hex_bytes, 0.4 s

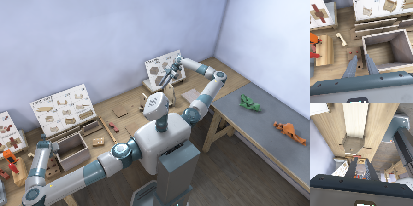R 85 1159 1341, -55 77 -33, 53 0 -85, 30. L -671 1309 776, -23 91 35, 83 -1 56, 34. Base. Camera 2342, 2 71 70, 100 -3 0

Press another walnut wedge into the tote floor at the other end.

7F78048028018097FFC3F7FC7F5803800800800BC681FAA57FF
